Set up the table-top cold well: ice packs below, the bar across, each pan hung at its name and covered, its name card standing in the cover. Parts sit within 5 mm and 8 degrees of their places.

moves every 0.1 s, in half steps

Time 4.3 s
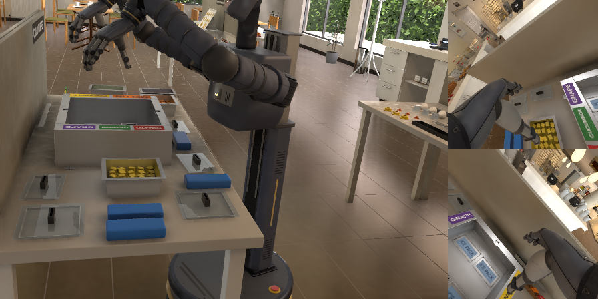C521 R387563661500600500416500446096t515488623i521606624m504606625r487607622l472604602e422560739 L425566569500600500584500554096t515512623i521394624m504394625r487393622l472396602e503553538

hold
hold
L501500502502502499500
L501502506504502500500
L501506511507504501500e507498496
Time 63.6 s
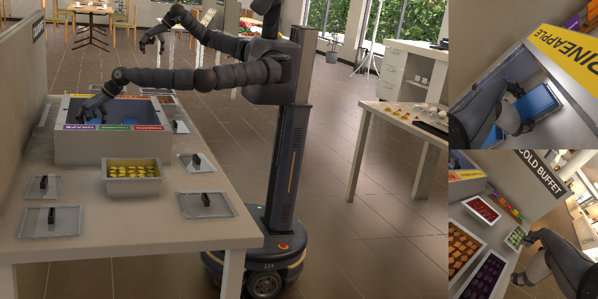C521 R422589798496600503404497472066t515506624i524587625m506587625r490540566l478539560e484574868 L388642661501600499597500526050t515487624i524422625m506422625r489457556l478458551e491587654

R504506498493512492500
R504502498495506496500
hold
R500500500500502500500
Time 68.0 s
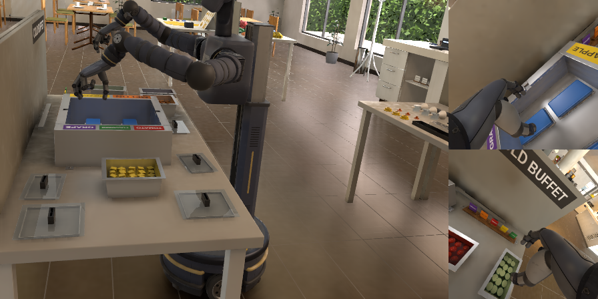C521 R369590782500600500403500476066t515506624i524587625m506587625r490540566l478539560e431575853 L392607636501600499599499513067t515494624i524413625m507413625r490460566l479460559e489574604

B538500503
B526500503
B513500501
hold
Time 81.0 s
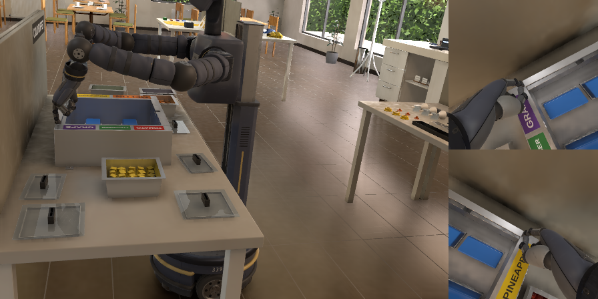C521 R370613685545589491412542477000t532578594i531609622m505540564r490537559l478537554e394577771 L395613592535589530587457524000t533422595i531391622m505460564r490463558l478463554e474576602

R505500509i515497499 L502498495i515502498
R503498514i513496499 L502498487
R502494517i511497499 L504494486i509500498
R501488515i507499498 L504488486i505500499
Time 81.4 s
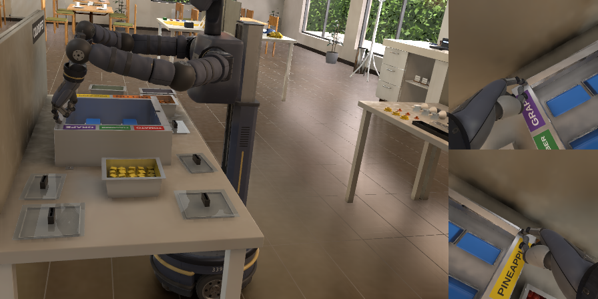C521 R370613689546588491413542474000t532578594i543605622m505540564r490537559l478537554e393578775 L395612589535588531588458521000t533422595i541392620m505460564r490463558l478463554e474576602

R499476512i502502498 L503476489i501499500
R499458507i499503499 L503458494i496499501
R499450503i490504500 L501452497i489499501
R501456502i488502501 L502456499i489499501
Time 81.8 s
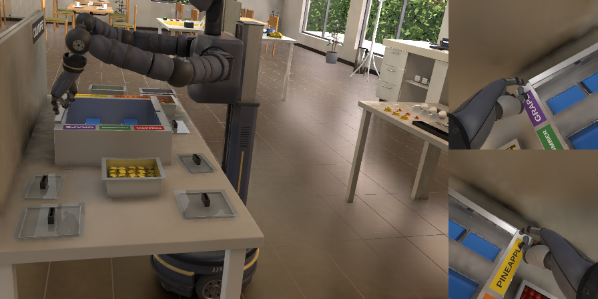C521 R370604690546588491414542472000t532578594i538609621m505540564r490537559l478537554e393575776 L396604588535588531589458519000t533422595i535391621m505460564r490463558l478463554e472573603

R500470500 L502472499i492499500
R500486500i493501501 L500486500
hold
hold
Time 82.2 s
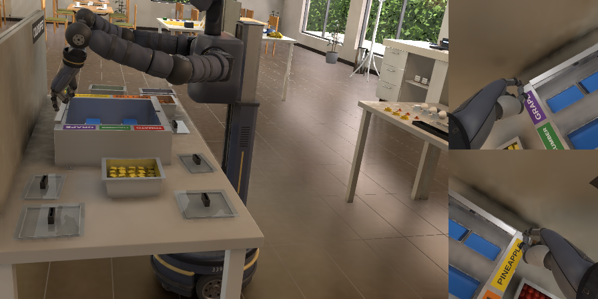C521 R370602690546588491414542472000t532578594i529610622m505540564r490537559l478537554e393573775 L396601588535588531589458519000t533422595i529390621m505460564r490463558l478463554e471571604

hold
Lt500502502i499500500
Lt499515515i498501501m500501512r500500501
Lt493547530i496503502m500490540r500499503l500500501
Lt486573527i496505503m500459556l500499503
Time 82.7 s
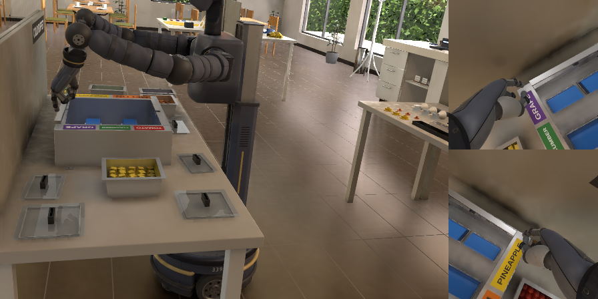C521 R370602690546588491414542472000t532578594i529610622m505540564r490537559l478537554e393573775 L396601588535588531589458519000t532439611i527391622m505461581r490462560l478463555e471571604

Lt487566514i497504502m502436545r500498505l501499503
Lt488546499i498502501m501445520l501499504
Lt494523496m500473502r500498504
Lm500490499r500500502
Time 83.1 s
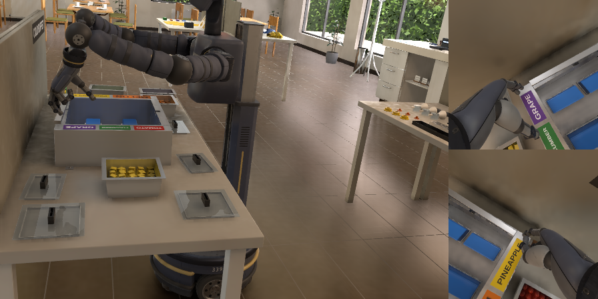C521 R370602690546588491414542472000t532578594i529610622m505540564r490537559l478537554e393573775 L396601588535588531589458519096t516508624i524394624m506398626r490460565l479462559e471571604

Lr500499501
Lt499496501i500503501m500502500
R504498516 L498500505t500489501i500514501m500512500
R507496537500498504500 L496500509499500503500t500486501i500516501m500512500
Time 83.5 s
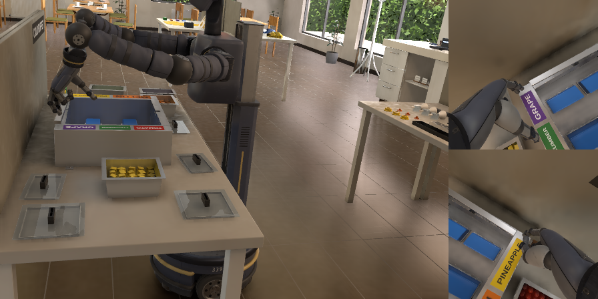C521 R370601691546588491414542472000t532578594i529610622m505540564r490537559l478537554e393573776 L396601588535588531589458519092t515507624i523400625m506399625r491460566l479461559e471571604

R513494570500496509500e492500575 L492498518496500505500t500488500i500512500m500512500
R520492600502494512500e496500602 L489496526494500506500t500489500i500512500m500512500e513496495
R524490621503492514500e502506617 L484496534494500506500t500488500i500512500m500512500
R526486629503490514500e512504623 L482496539493500508500t500487500i500512500m500512500
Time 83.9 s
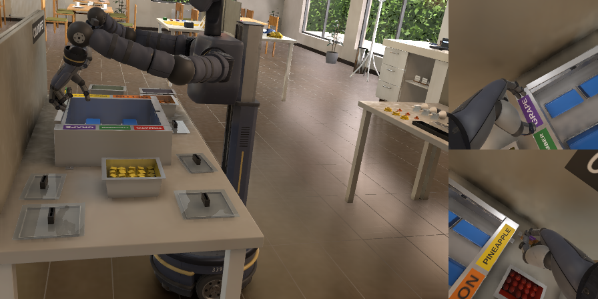C521 R374600711538592494411534469000t532578594i529610622m505540564r490537559l478537554e392574796 L393601593532591528590462520059t515491625i523418625m506416625r491460566l479461559e473571603

R527490631503490514500e524502628 L477500546491500509500t500489500i500512500m500512500
R527490631501490515500 L475500550491500512500t500491500i500505500m500511500
R527488631501492515500 L472498554491500512500t500493500i500505500m500505500
R527488631503492514500 L473498555491500512500t500497500i500503500m500504500
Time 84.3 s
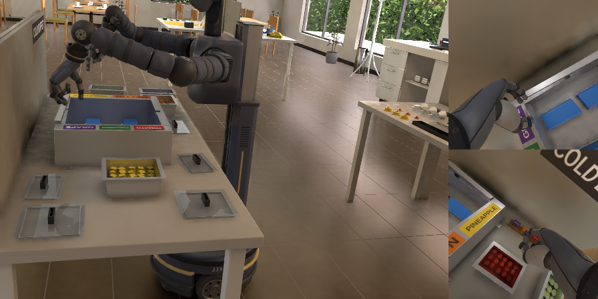C521 R379598739527596497410524464000t532578594i529610622m505540564r490537559l478537554e400575824 L387601603525595521593471522035t515478625i523428625m506429625r491460566l479461559e474572602

R527488631503490514500 L473500555491500512500t500500499i500501500m500501500
R527488631501490515500 L472502554491500512500t500495499i500503499m500504499l500499499
R527490631500492513500 L472502554489500513500t500499500i500501500m500501500l500499500
R527490631500492513500 L471502556489500513500t500494499i500503499m500503499r500500499l500500499
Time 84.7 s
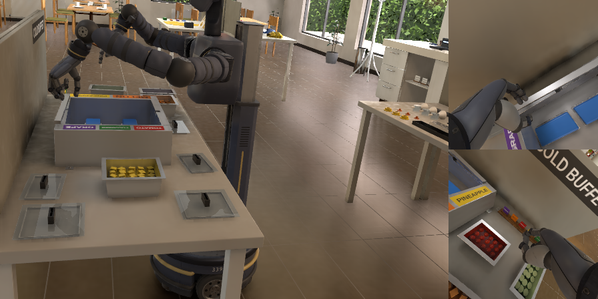C521 R385596767516599499410514458000t532578594i529610622m505540564r490537559l478537554e418577849 L381602614516598514595481524028t515475624i523431625m506432625r491459566l479461559e473573603

R527490631501492515500 L473506555491500512500t500501500i500499500m500499500e485494506
R526490629501492515500 L473508555491500512500r500500501l500500501
R523490615500492513500 L474508553491500512500l500500501
R520492596499494512500 L476510549492500511500
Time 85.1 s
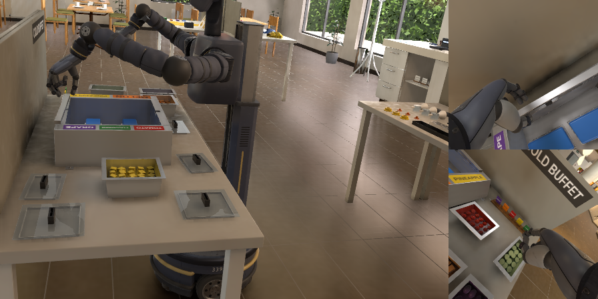C521 R390594793505600500412504453000t532578594i529610622m505540564r490537559l478537554e449577867 L375603626507600506596491525030t515475624i523431625m506431625r491460566l479461559e469572604

R514494572499496507500 L477514542491500509500
R510496547500496504500 L480518538493500508500
R504500525 L484520529495500507500
R500500509 L490524519496500505500
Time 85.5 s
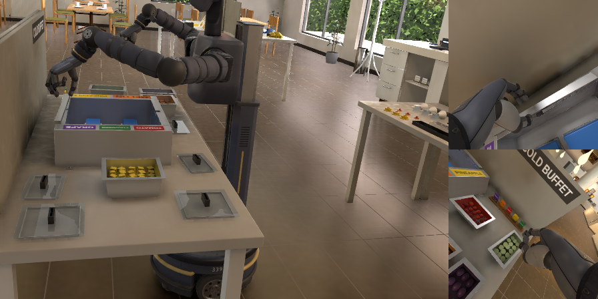C521 R393593805500600500413500451000t532578594i529610622m505540564r490537559l478537554e464575871 L371606634501600501597499525030t515476624i523431625m506431625r491459566l479461560e466574606

L494524510
L497522504
L500516500
L502510499
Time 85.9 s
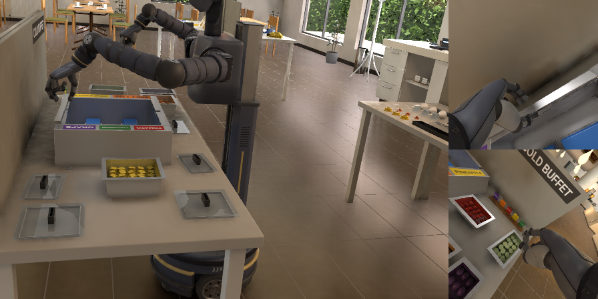C521 R393593805500600500413500451000t532578594i529610622m505540564r490537559l478537554e464575871 L370611636500600500597500525030t515476624i523431625m506431625r491459566l479461560e465576606

L502506499
hold
hold
L498506496500504500500
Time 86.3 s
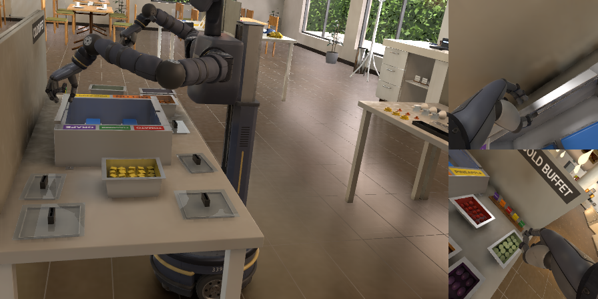C521 R393593805500600500413500451000t532578594i529610622m505540564r490537559l478537554e464575871 L370612636500600500597500525030t515476624i523431625m506431625r491459566l479461560e465576606

L497512495500506500500
L500518496500504500500
L502522499500502500500
L500520500
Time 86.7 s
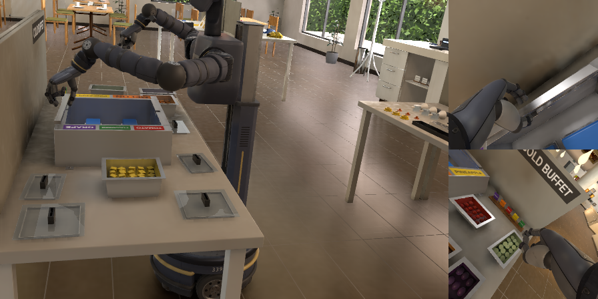C521 R393593805500600500413500451000t532578594i529610622m505540564r490537559l478537554e464575871 L370615635500600500597500522030t515476624i523431625m506431625r491459566l479461560e466578606

L500516500
hold
hold
hold
L500500500t500496500i500503500m500504500
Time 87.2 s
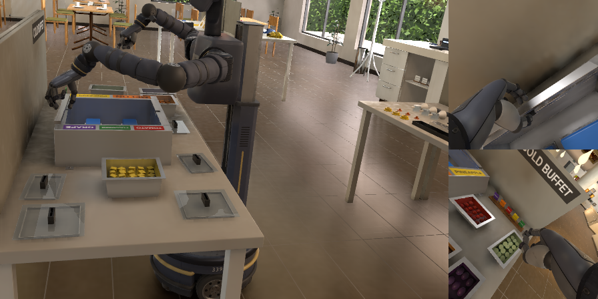C521 R393593805500600500413500451000t532578594i529610622m505540564r490537559l478537554e464575871 L370618635500600500597500522030t515476624i523431625m506431625r491459566l479461560e466578605

L500502500
Li500504500m500504500
Lt500497500i500503500m500504500
L500500500t500497500i500503500m500504500
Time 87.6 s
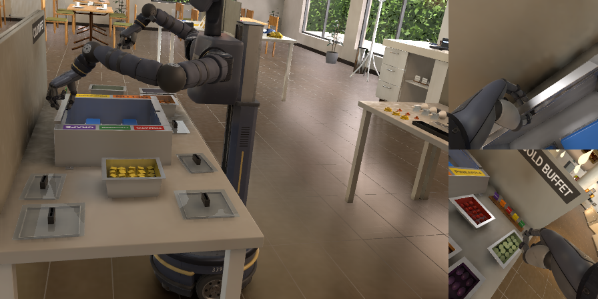C521 R393593805500600500413500451000t532578594i529610622m505540564r490537559l478537554e464575871 L370618635500600500597500522021t515472624i523435625m506436625r491459566l479461560e466579605

Li500503500m500504500
Lt500497500i500503500m500499500
Lt500502500i500504500
Li500502500
Lt500491498i499503499m500505499r500500499l500500499
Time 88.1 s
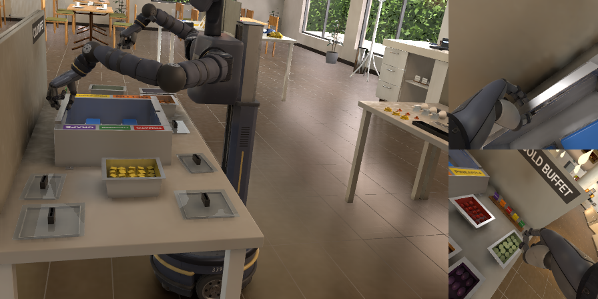C521 R393593805500600500413500451000t532578594i529610622m505540564r490537559l478537554e464575871 L370618635500600500597500522020t515472624i524438625m506436625r491459566l479461560e466579606

Lt501481494i499507497m500510496r499500497l501500497
L500496500t502474491i498510496m499513495
L500478500i498511496r500500497l501499497
L503454501500504500500r500500497l501500497e500480500
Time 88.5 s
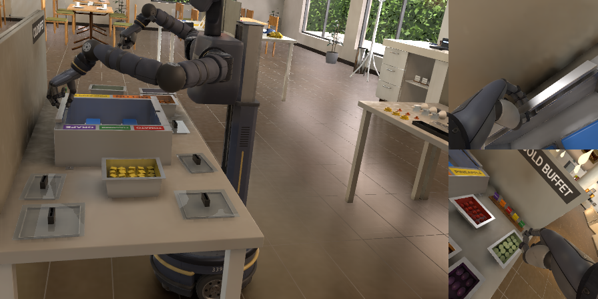C521 R392593805500600500413500451000t532578594i529610622m505540564r490537559l478537554e464575871 L370615635500600500598500522015t515468624i523438625m506439625r490460563l479460556e466578606

Re500504500 L522442506500524500500i499512496l500500498e519478490
L542440511500544500500r500500497l500500498e539482484
L555456514500556500500e549494481
L557472517501562502500r500499497l500499498e551498481
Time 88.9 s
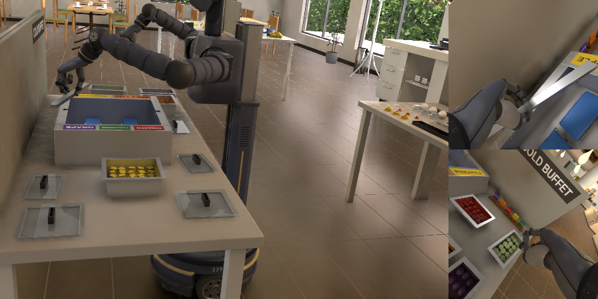C521 R393593805501600500413500451000t532578594i529610622m505540564r490537559l478537554e464576871 L379605637500600499599500489015t515468624i523439625m506439625r490460559l479460554e472575603

L560488518500564500500
L560490518500564500500
L560494518502564499500r500499498l500499498
L560496518502564499500
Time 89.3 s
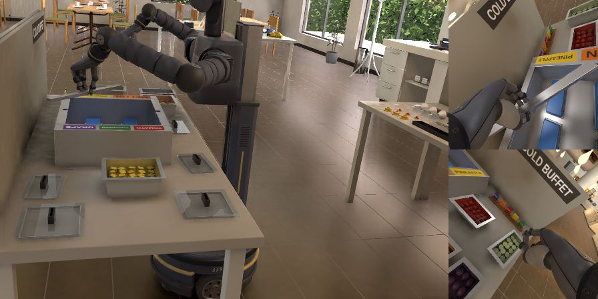C521 R393593805500600500413500451000t532578594i529610622m505540564r490537559l478537554e463576871 L391603641500600500584500445015t515468624i523439625m506439625r490458557l478459551e481576600

L559500516502564499500
L559504516502564499500i498511496r499499499l500499500
L560510518500564500500
L559516516500560500500
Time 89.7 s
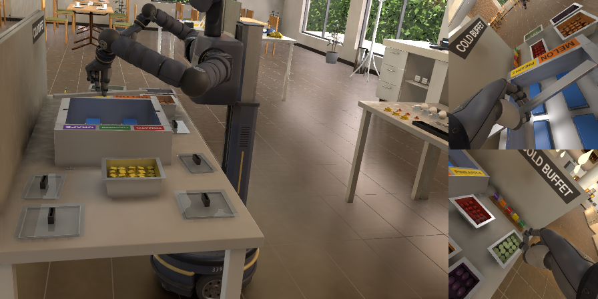C521 R392593805500600500413500451000t532578594i529610622m505540564r490537559l478537554e463576871 L404605644499600499550500413015t515468624i523439625m506439625r490457556l478458551e485579599

L551528514501552497500e508506498
L541538512501544497500
L523540508500526500500
L508536502
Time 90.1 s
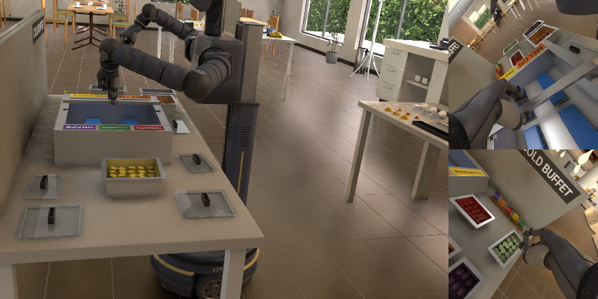C521 R393593805501600500413500451000t532578594i529610622m505540564r490537559l478537554e464576871 L411612646499600500526500403015t515468624i523439625m506439625r489457556l478458551e487581599

L502520499
L500508500501500497500
hold
L501500502
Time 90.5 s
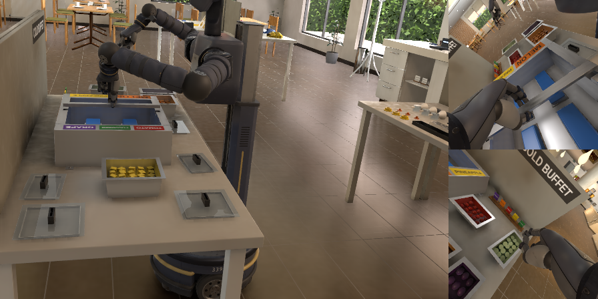C521 R393593805500600500413500451000t532578594i529610622m505540564r490537559l478537554e464576871 L411615646500600500526500403015t515468624i523439625m506439625r489457556l478458551e487582599

hold
hold
L500504500498502501500
L500512500498504501500
L501518502
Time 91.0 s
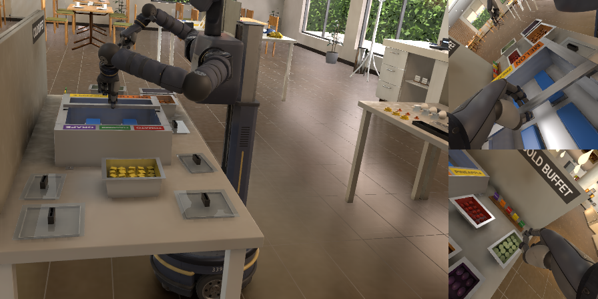C521 R393593805500600500413500451000t532578594i529610622m505540564r490537559l478537554e464576871 L411616646500600499524499403015t515468624i523439625m506439625r489457556l478458551e487582599

L500518500
L500516500
L500514500
L500512500
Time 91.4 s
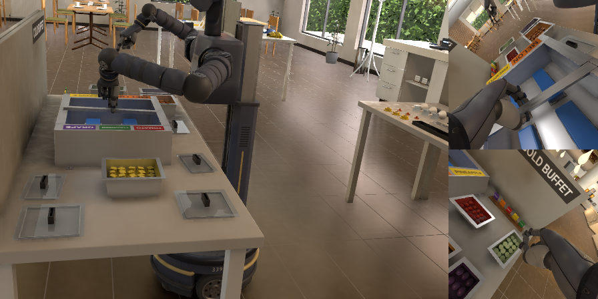C521 R393593805500600500413500451000t532578594i529610622m505540564r490537559l478537554e464576871 L411620646500600499524499403015t515468624i523439625m506439625r489457556l478458551e487583599

L500508500
hold
hold
Lt501483494i499508497m500509496
Lt500494498i500503499m500503499
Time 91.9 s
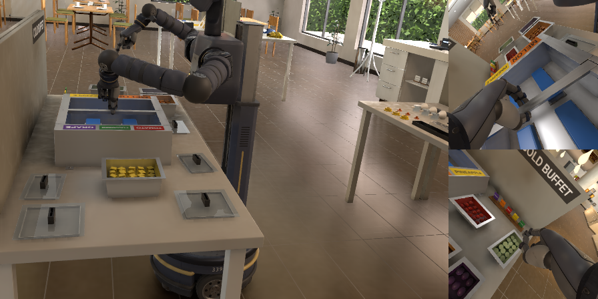C521 R393593805500600500413500451000t532578594i529610622m505540564r490537559l478537554e464576871 L411621646500600499524500403015t515469624i523438625m506439625r489457556l478458551e487583599

Lt500501500i500499500m500499500
L500498500t500502500i500498500m500498500
Lt500503500i500497500m500497500
L500494500t500504500i500496500m500496500
L500476500t500511500i500488500m500488500r500500503l501502503
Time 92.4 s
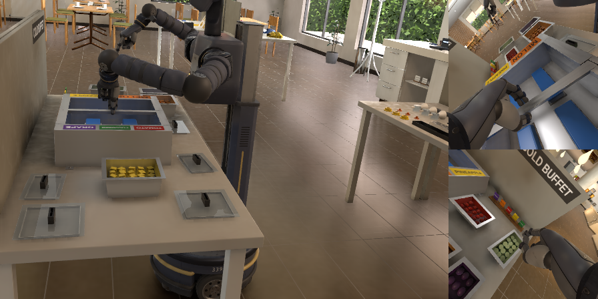C521 R393593805500600500413500451000t532578594i529610622m505540564r490537559l478537554e464576871 L411620646500600499524499403023t515472624i523435625m506435625r489457556l478458551e487583599

L501456502t500518500i500481500m500481500r500501504l500501503
L501452502r500502507l500501504
L500462500i501491500r500501504
L499478498r500499503l501502504
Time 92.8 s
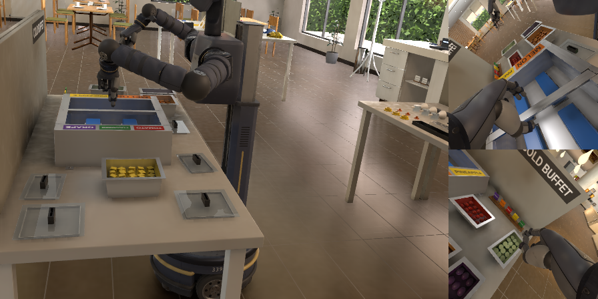C521 R393593805500600500413500451000t532578594i529610622m505540564r490537559l478537554e464576871 L411612647500600499524499403058t515489624i523416625m506417625r490459562l478459555e486581599

Lr500500502
Ll501501503
Lr500500502
Lr500500502
B500500495
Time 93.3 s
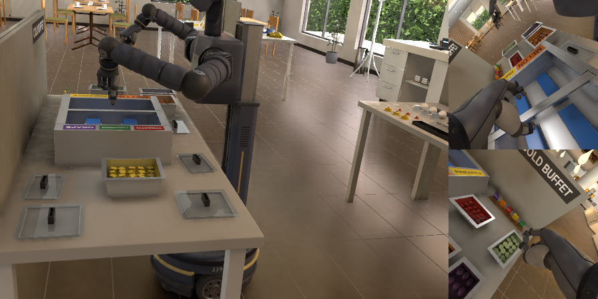C521 R393593805500600500413500451000t532578594i529610622m505540564r490537559l478537554e464576871 L411611646500600499524499403060t515491624i524416625m506416625r490459565l479461559e485581599

Lr500501501 B500500485
B499500473
R502500504 B499500462
L500498504500502500500 B499500453
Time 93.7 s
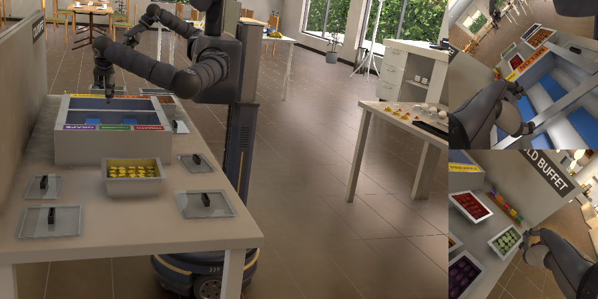C521 R398593813501600500410501457000t532578594i529610622m505540564r490537559l478537554e474576873 L405611653500600500517500402060t515491624i524416625m506416625r490460566l479461559e476581601

B499500444
B499500437
R501500502 B499500430
B499500426
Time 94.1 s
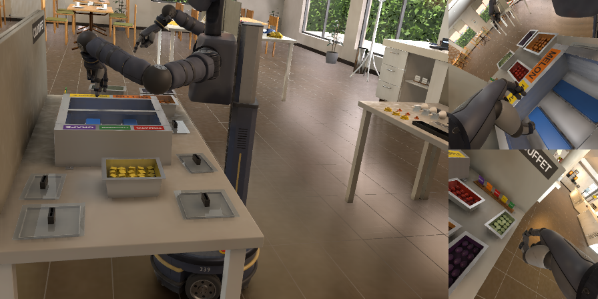C521 R414593831500600500403500474000t532578594i529610622m505540564r490537559l478537554e500576877 L391611674500600500498500400060t515491624i524416625m506416625r490460566l479461559e451581609

L501500502 B499500422
B499500421
B498500420
L500500500 B498500421
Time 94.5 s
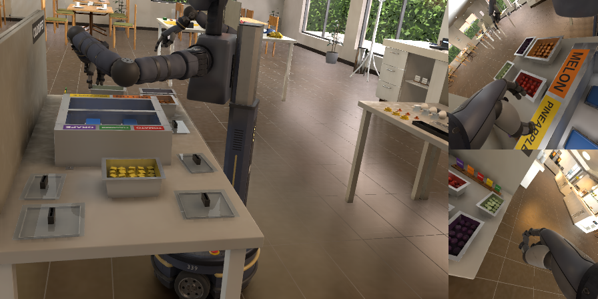C521 R439593851500600500400500498000t532578594i529610622m505540564r490537559l478537554e533576874 L380611702500600500475500403060t515491624i524416625m506416625r490460566l479461559e423581625

B499500423
B499500428
B499500434
B499500441
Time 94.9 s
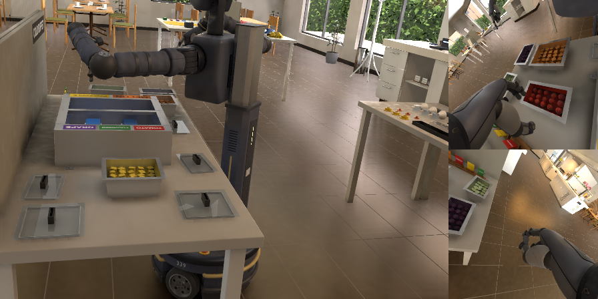C521 R465593863500600500402500519000t532578594i529610622m505540564r490537559l478537554e562576865 L375611731500600500454500411060t515491624i524416625m506416625r490460566l479461559e401581646

B499500449
R499500498 B499500458
L499500498 B499500468
R497500499 L498500496 B500500479
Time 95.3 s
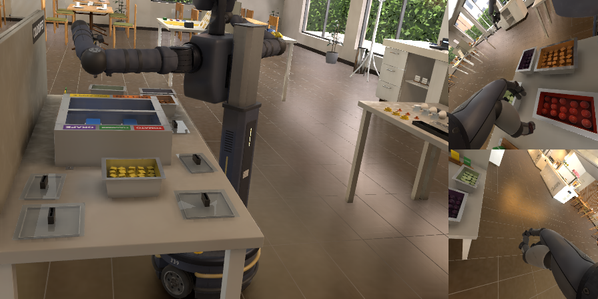C521 R482593867500600500405500532000t532578594i529610622m505540564r490537559l478537554e579576857 L376611748500600500443499418060t515491624i524416625m506416625r490460566l479461559e390581660

B500500490
R497500499 L500500496
L501500497
hold
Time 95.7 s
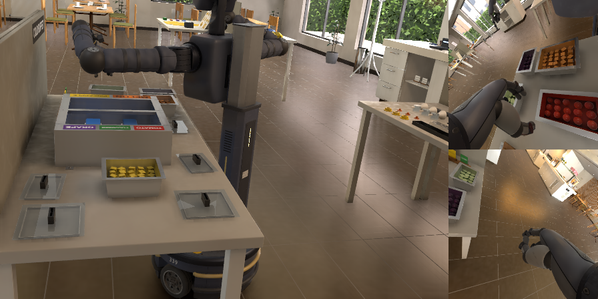C521 R484593867500600500406500534000t532578594i529610622m505540564r490537559l478537554e580576856 L376611750500600500442500419060t515491624i524416625m506416625r490460566l479461559e389581662

hold
hold
Rt500497504i500499500m500500502
Rt498479520i498498501m500499517
Rt493455530i496497502m500516546r501501501l501500501
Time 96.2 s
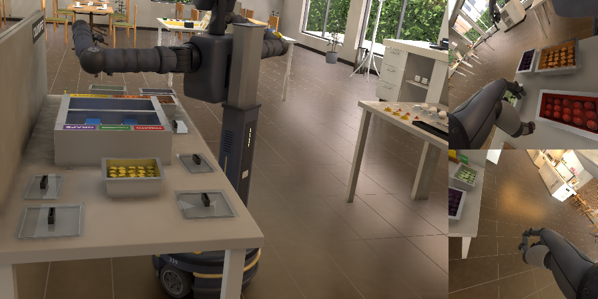C521 R484593867500600500406500534000t532573601i528609622m505539569r490537559l478537554e580576856 L376611749500600500442500419060t515491624i524416625m506416625r490460566l479461559e389581662

Rt488433526i496496502m500544556r500502505l501501503
Rt486432510i497497502m501563540
Rt489456500m501550515r500501503l500501504
Rt494477496r500500502
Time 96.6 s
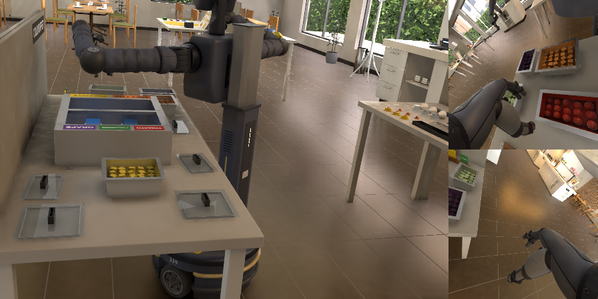C521 R484593867500600500406500534088t518498626i524606624m506597626r490539564l478538558e580576856 L376611750500600500442500419060t515491624i524416625m506416625r490460566l479461559e389581662

Rt497490497m501510499r500501502
Rl501501501
Rt499502500i500497501m500499500
R487502489499498498500t500514501i500487501m500489500 L492500511499506503500
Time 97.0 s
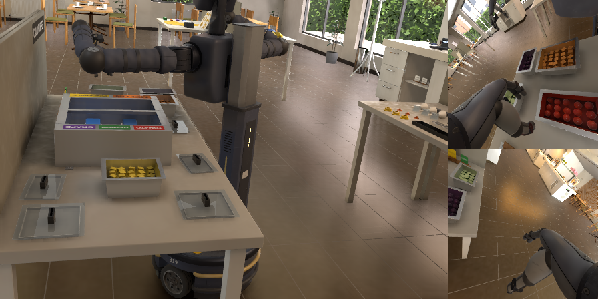C521 R484593867500600500406500534096t515489623i524605624m507606625r490540566l479539560e580576856 L376611750500600500442500419060t515491624i524416625m506416625r490460566l479461559e389581662

R469506476500494496500t500516501i500486501m500488500 L482502526497514506500
R440514455502490492500t500513500i500489500m500488500 L466506550494528514500
R416522436503486489500t500505500i500491500m500488500 L449512570491540521500
R399526423502484487500t500505500i500496500m500495500 L439514585491548525500
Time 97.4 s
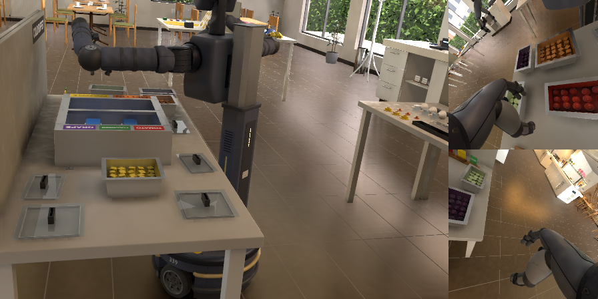C521 R473596858506600501404505527068t515506624i524589626m506590625r490540566l479539560e566577866 L369612759490599497428490432060t515491624i524416625m506416625r490460566l479461559e382581677

R394526416501484486500i500496500m500495500 L436516591493552529500e470484630
R393526415502482487500t500507500i499500500m500499500l500500499e322506546 L436520591498554530500e482484623
R392526413504482486500t500501500i500500499e324498522 L436526587500552530500e493490613
R393528412505482488500i500499500m500499500 L444536573501546527500e501498595
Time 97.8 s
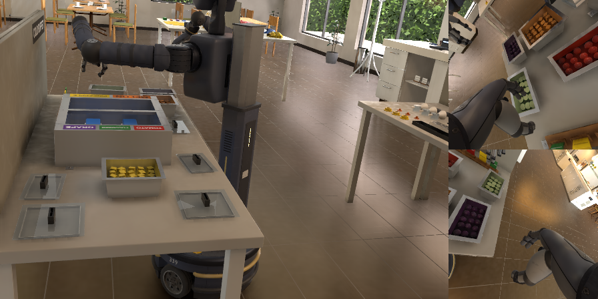C521 R450602841516599504402515515060t515511624i523586625m506586625r490540566l479539559e529578877 L354616779469595502411472464060t515491624i524416625m506416625r490460566l479461559e378579704

R393530412505482488500m500498500 L454544559502536521500
R393530412505482488500 L472544536503522514500
R393530410507482487500i500499500m500499500 L489538513
R393530412507482487500 L497524499501502502500
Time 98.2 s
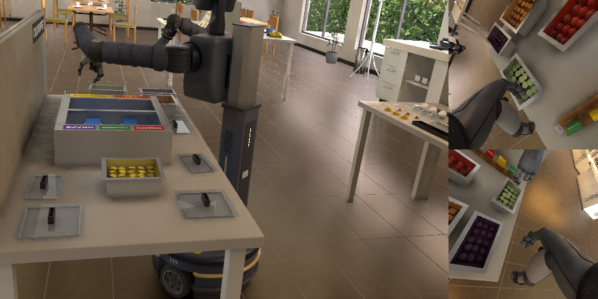C521 R427608822525596511403525503060t515510624i523585626m506584625r490540566l479539559e493578871 L348625788461592509409463480060t515491624i524416625m506416625r490460566l479461559e379581714

R393532412506480490500 L501508497
R397536415506482490500
R399540418506482490500e396500413
R410542426505484493500e414502417
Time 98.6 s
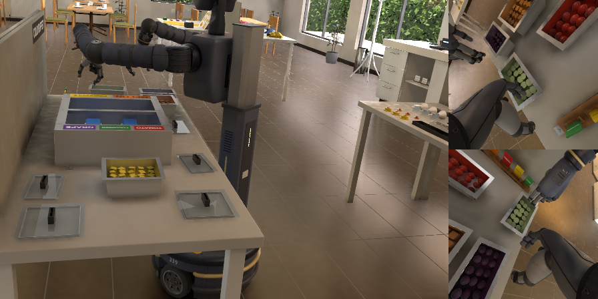C521 R405616805532593519406534492060t515510624i523584625m506584625r490540566l479539559e467578853 L348626788461591510409463480060t515491624i524416625m506416625r490460566l479461559e379582714

R427544440504486495500e435508426
R453544464504492498500e464512454
R480538488e489518483
R497524499498498501500e499518498
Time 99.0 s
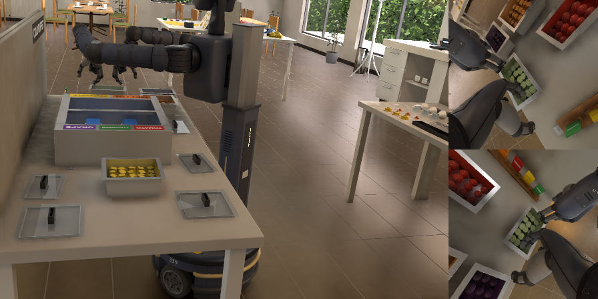C521 R394625796534591524408538487060t515510624i523584625m506584625r490540566l479539559e458581842 L348626787461591510409463480060t515491624i524416625m506416625r490460566l479461559e379581714

Re501508502
R501502502
hold
L500500500
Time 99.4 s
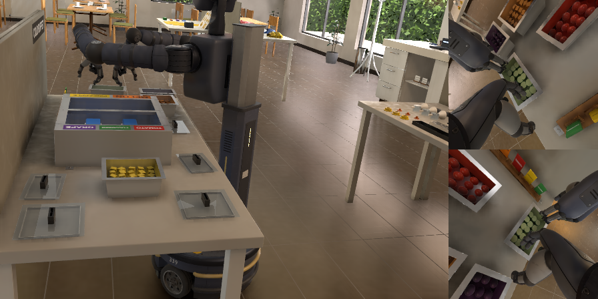C521 R394626796534591523408537486060t515510624i523584625m506584625r490540566l479539559e458582843 L348626788461591510409463480060t515491624i524416625m506416625r490460566l479461559e379582714

R501506502 L499506503501500502500
R500514504500502500500 L500514504
R497524504 L500526504
R498534501 L501534502
